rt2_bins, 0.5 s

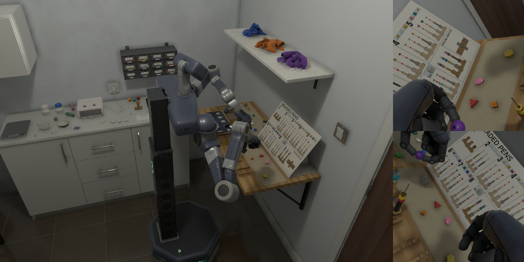R 320 -230 1067, 0 0 -100, 87 49 0, 13, tips 17 27 106, 18 66 108, 6 43 74, -10 40 66, -21 39 59. L 393 -5 1030, 0 1 -100, -76 65 0, 6, tips 18 -31 107, 18 -60 108, 7 -44 68, -10 -41 61, -22 -40 55. Base. Camera -297 -1358 2062, 23 79 -57, 96 -28 0

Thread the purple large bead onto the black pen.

0 128 127 128 128 128 128 220 128 128 128 128 128 128 128 128 128 128 128 128 128 128 128 92 83 130 128 128 128 246 128 128 128 128 128 128 128 128 128 128 128 128 128 128 128 128 128 128
